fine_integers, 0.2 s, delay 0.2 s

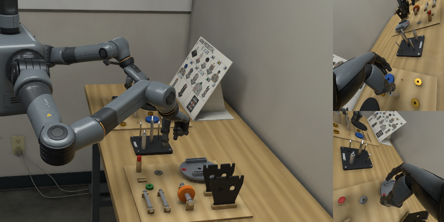R 498 -354 994, -1 0 -100, 89 47 0, 32, tips 17 13 123, 26 79 125, 6 44 75, -13 40 67. L 547 75 976, 1 -1 -100, -59 81 -1, 35, tips 16 -21 123, 26 -72 125, 6 -73 125, -13 -41 66. Base. Camera -206 -1660 1723, 42 82 -39, 90 -43 6
49799,-35360,99401,-16196,-26812,-1,3164,1682,1326,12346,2645,7888,12501,560,4391,7513,-1309,4007,6670,54668,7533,97583,-9706,29831,-117,3525,1633,-2073,12337,2584,-7241,12480,560,-7256,12461,-1315,-4069,6635,0,0,0

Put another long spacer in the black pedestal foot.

49823,-35402,99378,-16198,-26813,10,3158,1723,1279,12369,2674,7907,12504,560,4391,7542,-1310,4010,6665,55834,11395,95856,-11278,29322,5,3502,1646,-2082,12339,2550,-7195,12484,560,-7319,12423,-1335,-4067,6646,-1,0,1
